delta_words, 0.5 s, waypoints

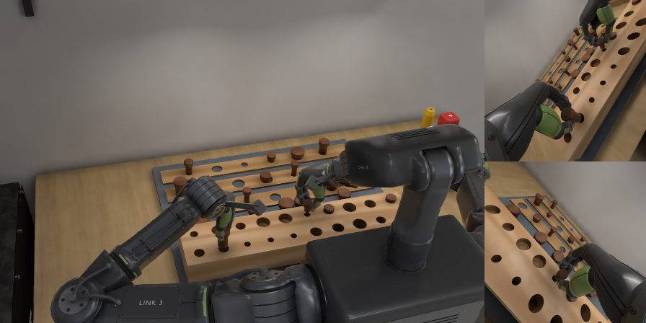R 192 914 1014, -2 100 3, -53 -4 85, 14, tips 15 33 124, 23 63 125, 6 61 125, -10 43 56, -22 41 51. L -17 892 893, 0 100 3, -18 3 -98, 24, tips 14 -26 124, 24 -65 125, 6 -66 125, -10 -43 56, -22 -42 51. Base. Camera 1035, 2 61 79, 100 -3 0

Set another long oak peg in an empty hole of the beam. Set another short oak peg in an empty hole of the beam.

R right 2 down 25 away 1 tipleft 1 close 14t503525490i498485494m500489495r500499500l500500500 L down 24 away 1 tipaway 0 close 15t503472490i498514496m500513495r500501500l500500500 B500500500
